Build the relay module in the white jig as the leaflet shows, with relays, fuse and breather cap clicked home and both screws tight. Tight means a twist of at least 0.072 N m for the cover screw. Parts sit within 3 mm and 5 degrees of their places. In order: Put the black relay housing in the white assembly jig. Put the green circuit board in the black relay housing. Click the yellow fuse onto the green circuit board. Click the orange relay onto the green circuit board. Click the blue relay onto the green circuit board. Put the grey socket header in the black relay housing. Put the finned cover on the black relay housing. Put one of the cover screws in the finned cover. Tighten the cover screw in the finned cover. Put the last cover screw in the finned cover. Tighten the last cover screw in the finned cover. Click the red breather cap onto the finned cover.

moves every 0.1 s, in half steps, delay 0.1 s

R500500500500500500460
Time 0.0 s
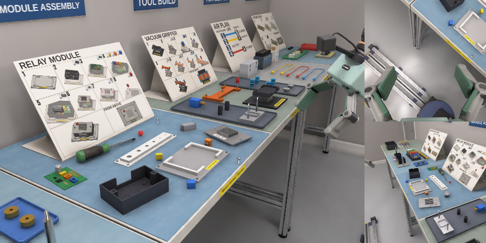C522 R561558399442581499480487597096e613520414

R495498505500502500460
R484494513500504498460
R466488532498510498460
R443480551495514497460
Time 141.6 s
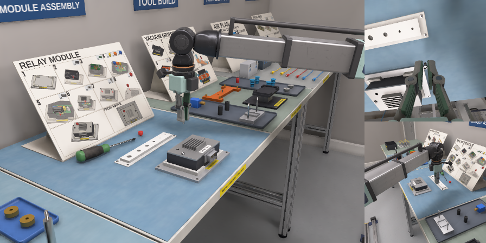C522 R503590487500600501555500583008e527536484

R572500387500428498500
R555504413498446500500
R538506439498464500500
R523504464
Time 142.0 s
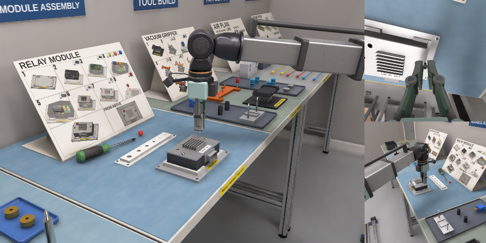C522 R512590471500600500524500597008e537536471

R510504481
hold
hold
R500500500
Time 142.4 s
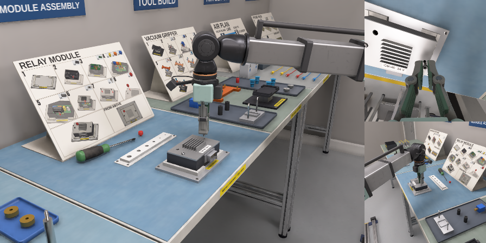C522 R514591469500600500520500598008e539536469

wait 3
R500502500
R500504500
R500508500
R500512498
R502514498
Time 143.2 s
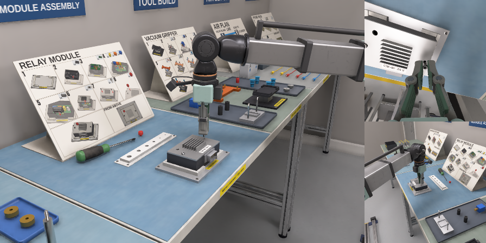C522 R514591469500600500520500598008e539537469

R502516498
R500516500
R500514500
hold
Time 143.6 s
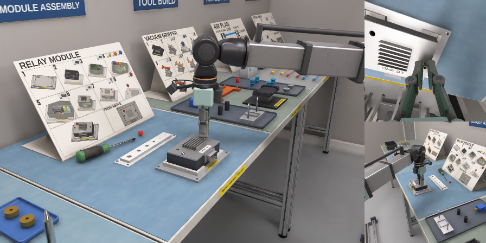C522 R514594469500600500521500598008e539539469

hold
R500504500
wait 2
R500504500500506500500
R500504500500522500500
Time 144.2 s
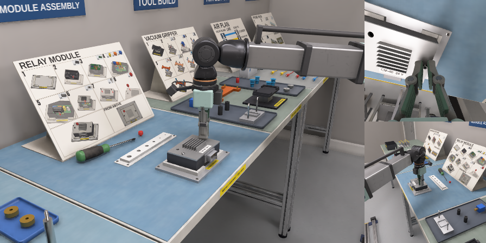C522 R514594469500600500521500598008e539540469

R500504500500562500500
R500504500500606500500
R500504500500640500500
R500504500500656500500
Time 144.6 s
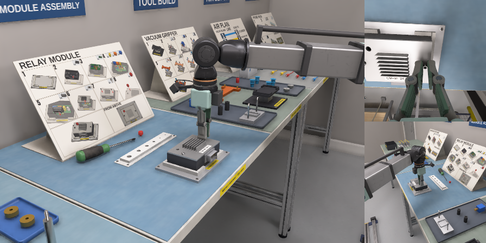C522 R514594469500600500562500579008e539540469

R500504500500662500500
R500504500500664500500
R498504500500666500500
R498504498500666500500
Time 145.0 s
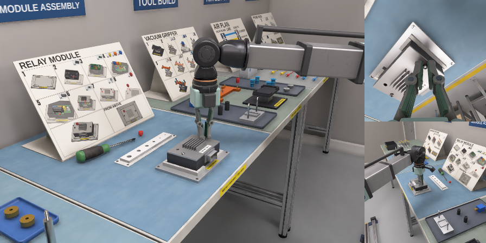C522 R514594469500600500600500503008e539540469

R498504498500666500500
R498504500500666500500
R498504500500666500500
R498504500500666500500
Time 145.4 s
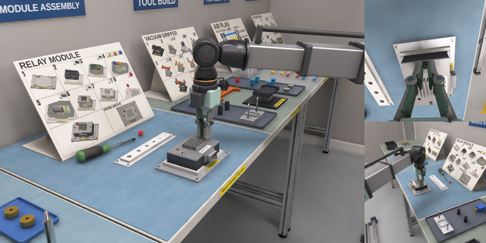C522 R514594469500600500564500423008e539540469

R498504500500666500500
R498504500500664500500
R498504500500664500500
R498504500500666500500
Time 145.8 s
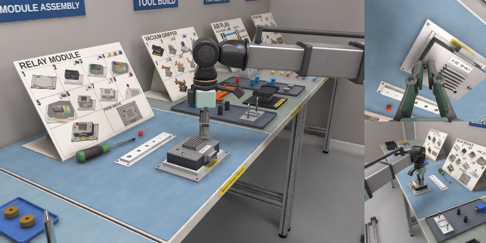C522 R514594469500600500492500400008e539540469

R498504502500666500500
R498504502500666500500
R498504502502666500500
R498504502502666500500
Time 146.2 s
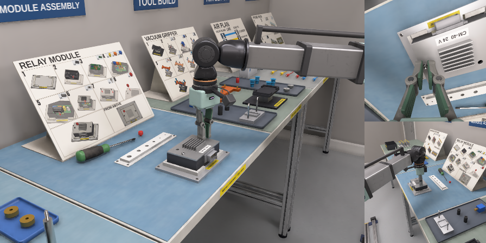C522 R514594468500600499417500444008e539540469

R498504502502666500500
R498504502502666500500
R500504502502666500500
R500504502502666500500
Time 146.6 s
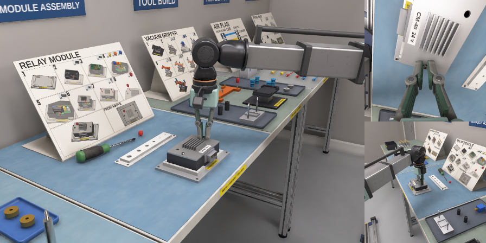C522 R514595468500600500404500530008e538540469

R500504502502666500500
R500504502502658500500
R500504502502616500500
hold
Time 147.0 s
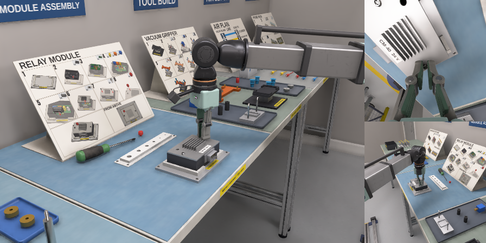C522 R514595469500600500461500592008e538540469

hold
R500502502500510500500
hold
hold
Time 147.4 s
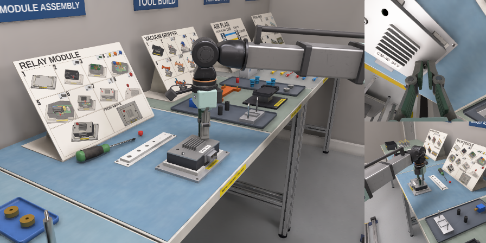C522 R514595469500600500480500598008e538540469

R500502500500494500514
R500502500500480500509
R500502502500438500500
R500502500500394500500
R500500500500360500500
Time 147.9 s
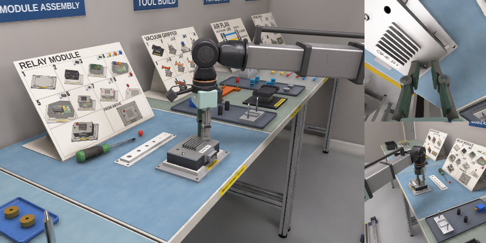C522 R514595469500600500469500595022e538540469

R500500500500344500500
R500500500500338500500
R500500500500336500500
R500500500500336500500
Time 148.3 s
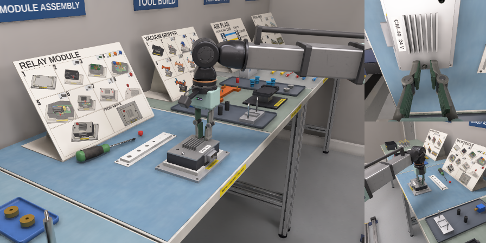C522 R514595469500600500406500535017e539540469

R500500500500336500500
R500500500500336500500
R500500500500336500500
R500500500500336498500
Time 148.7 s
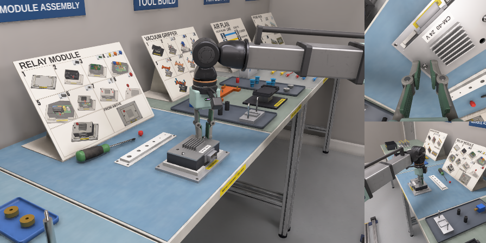C522 R514595469500600500414500449017e539540469

R500500500500336498500
R500500500500336498500
R500500500500336500500
R500500500500336500500
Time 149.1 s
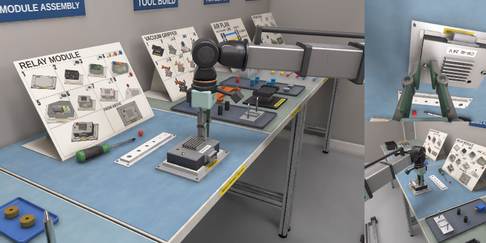C522 R514595469500600500486500401017e539540469

R500500500500334500500
R500500500500334500500
R500500500500334500500
R502500500500336500500
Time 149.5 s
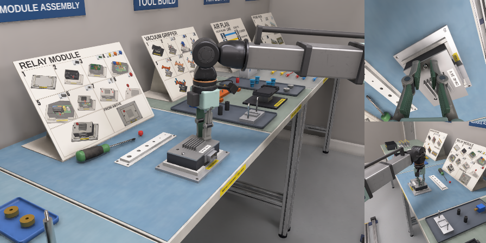C522 R514595469500600500560500420017e539540469

R502500500500336500500
R500500500500336498500
R500500500500336498500
R500500502500336500500
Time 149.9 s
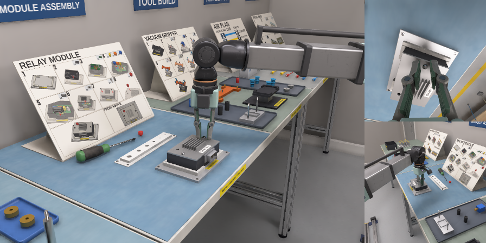C522 R514595469500600500600500497017e539540469

R500500502500336500500
R500500502500336500500
R498500500500344500500
R498500500500384500500
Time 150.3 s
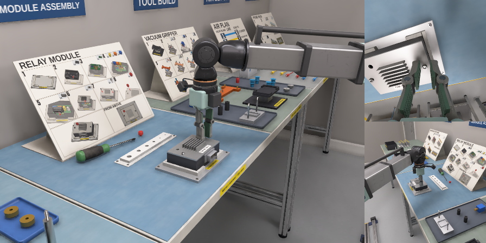C522 R514595469500600500556500583017e539540469

R500500500500432500500
hold
hold
hold
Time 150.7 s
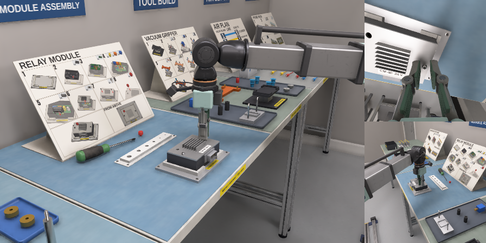C522 R514595469500600500520500598017e539540469

hold
R500500500500508500483
R500500500500522500500
R500500500500562500500
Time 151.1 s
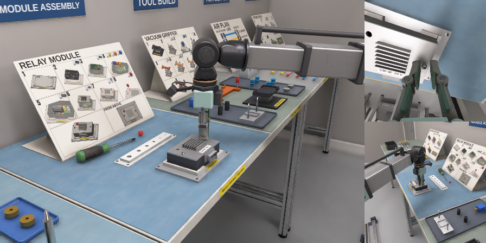C522 R514595469500600500523500597017e539540469

R500500500500606500500
R500500502500640500500
R500500500500656500500
R500500500500662500500
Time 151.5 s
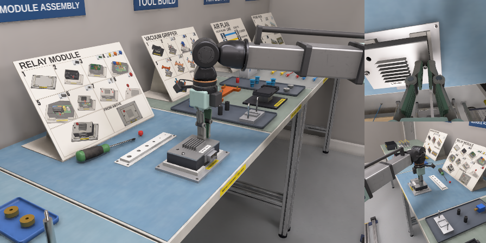C522 R514595469500600500577500564008e539540469

R500500500500664500500
R500500500500664500500
R500500500500664500500
R500500500500664500500
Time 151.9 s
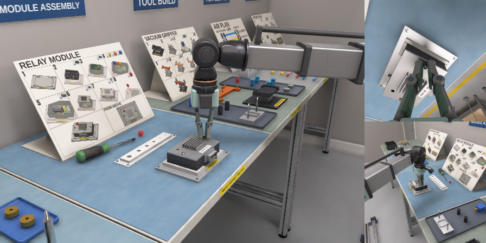C522 R514595469500600500598500481008e539540469

R500500498500664500500
R500500498500666500500
R500500498500666500500
R498500498500666500500
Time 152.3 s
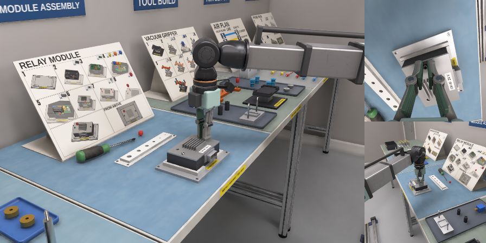C522 R514595469500600500546500411008e539540469

R498500500500664500500
R498500500500664500500
R498500500500664500500
R498498500500664500500
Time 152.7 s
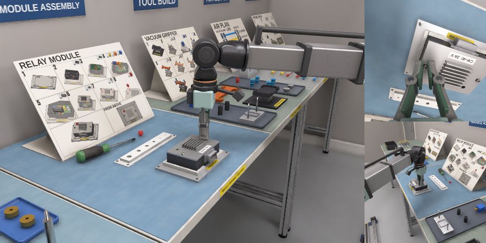C522 R514595469500600500470500405008e539540469

R498498500500664500500
R498500502500664500500
R498500502500666500500
R498500502502666500500
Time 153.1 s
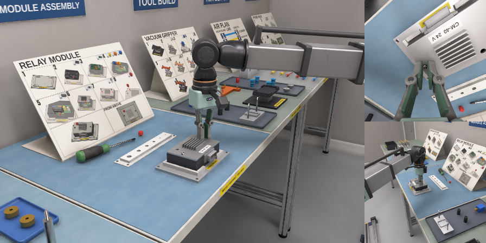C522 R514595469500600500403500474008e538540469

R498500502502666500500
R498500502502664500500
R499500504502664502500
R499500504502664502500
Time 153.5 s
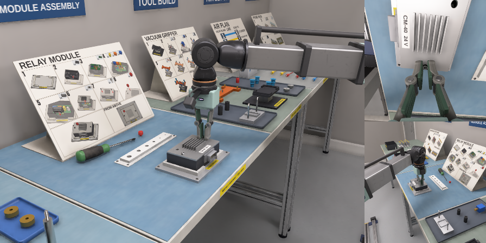C522 R514595469501600500414501550008e538540469

R501500504502656502500
R499498504500616502500
R498498502500568500500
hold
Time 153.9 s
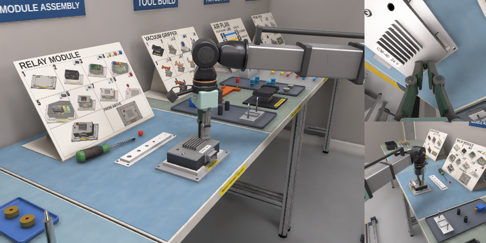C522 R514595469500600500473500596008e539540469

hold
R500500502
hold
R500500502502498502515
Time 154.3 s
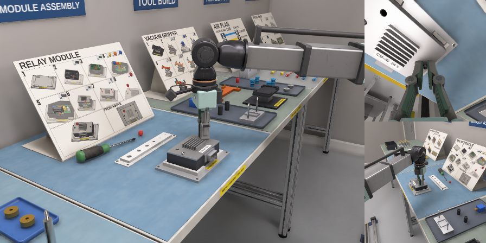C522 R514595469500600500481500598008e538540469

R500500502502492500509
R498500502500478500500
R498500500500436500500
R500500500500392500500
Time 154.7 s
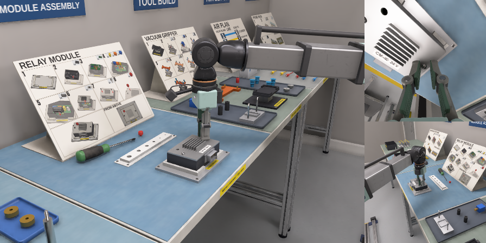C522 R514595469500600500470500595017e538540469

R500500500500360500500
R500500500500344500500
R500500498500338500500
R500500498500336500500
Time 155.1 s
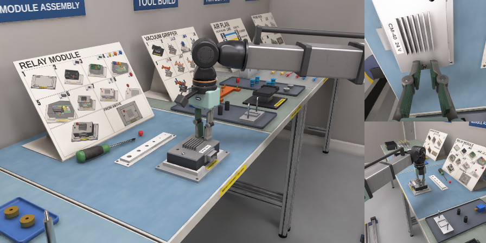C522 R514595469500600500411500545017e538540469

R500500498500336500500
R500500500500336500500
R500500500500336498500
R502500500500336498500
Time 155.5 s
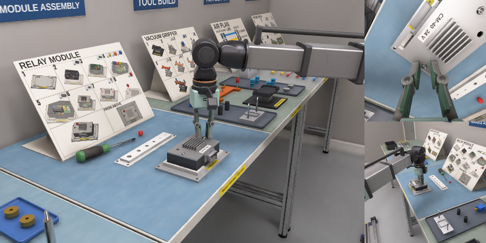C522 R514595469500600500405500469017e539540469

R502500500500336498500
R502500500500336500500
R502500500500336500500
R500500500500334500500
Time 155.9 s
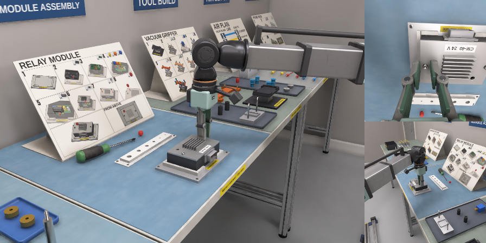C522 R514595469500600500475500403017e539540469

R500500500500334500500
R500500500500334500500
R500500500500336500500
R500500500500336500500
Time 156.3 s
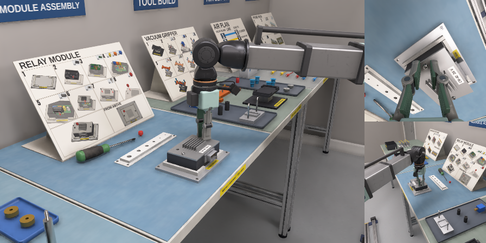C522 R514595469500600500551500414017e539540469

R500500500500336498500
R500500502500336498500
R500500502500336500500
R500500502500336500500
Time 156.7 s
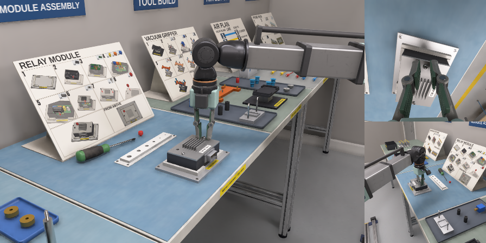C522 R514595469500600500600500497017e539540469

R500500500500336500500
R500500500500336500500
R500500500500334500500
R500500500500342500500
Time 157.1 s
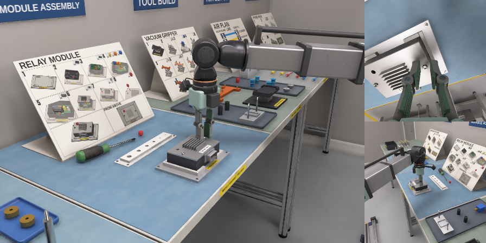C522 R514595469500600500573500568017e539540469

R500500500500384500500
hold
R500500500500472500500
hold
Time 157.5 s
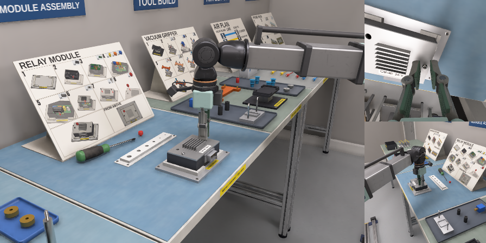C522 R514595469500600500521500598017e539540469

hold
hold
R500500500500508500483
R500500500500522500500
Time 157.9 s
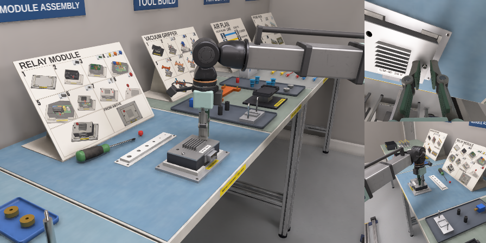C522 R514595469500600500520500598017e539540469

R500500500500564500500
R500500500500606500500
R500500502500640500500
R500500500500656500500
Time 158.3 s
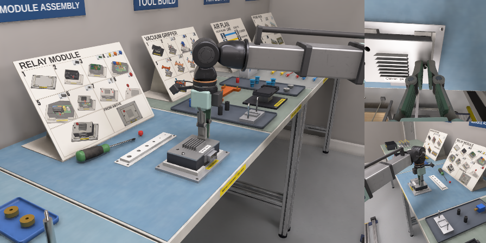C522 R514595469500600500562500579007e539540469

R500500500500662500500
R500500500500664500500
R500500500500664500500
R500500500500664500500
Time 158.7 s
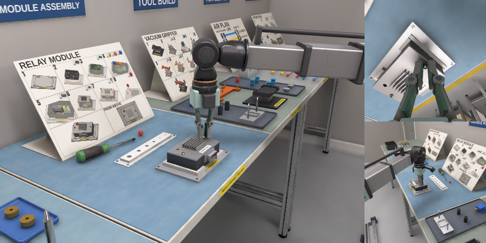C522 R514595469500600500600500502007e539540469

R500500500500664500500
R500500498500664500500
R500500498500664500500
R500500498500664500500
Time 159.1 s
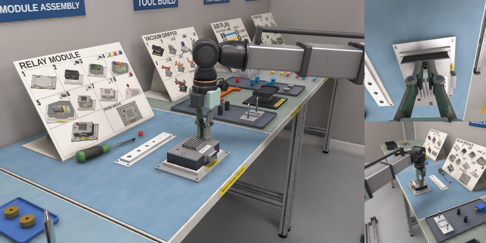C522 R514595469500600500564500424007e539540469

R498500498500664500500
R498500500500664500500
R498500500500666500500
R498500500500666500500
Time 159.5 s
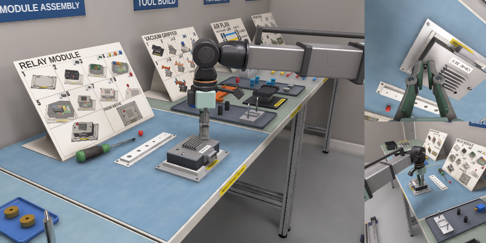C522 R514595469500600500481500402007e539540469

R498500500502666500500
R498500500502664500500
R498500502502664500500
R498500502500664500500
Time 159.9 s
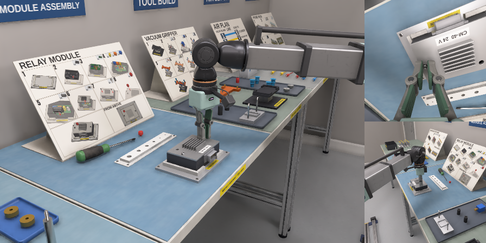C522 R514595469500600500417500444007e538540469

R498500502500664502500
R498500502500664502500
R498500502502664502500
R499500504502666500500
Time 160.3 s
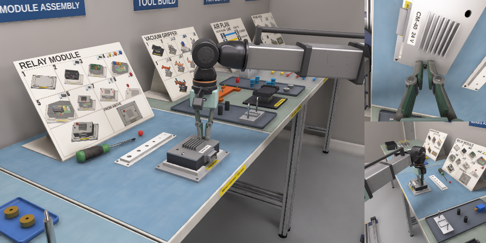C522 R514595469500600500408500540007e538540469

R499500504502666500500
R501500504500658500500
R500500502500614502500
R500500502500566502500
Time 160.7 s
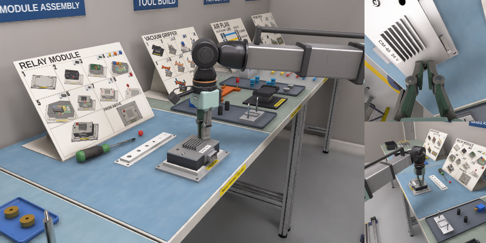C522 R514595469500600500469500595007e539540469

R498500502502528500500
hold
hold
hold
